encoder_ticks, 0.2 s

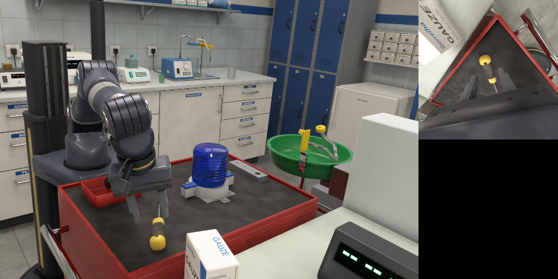R joints 29 65 20 14 102 18, 634 -263 971, 1 27 -96, -71 -67 -19, 46. Torso joints 451. Camera 1087 -727 1358, -54 78 -33, 81 59 7
2383,2789,2272,2208,3208,2257,46,451

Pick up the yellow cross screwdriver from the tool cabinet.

2376,2807,2280,2205,3183,2269,46,451
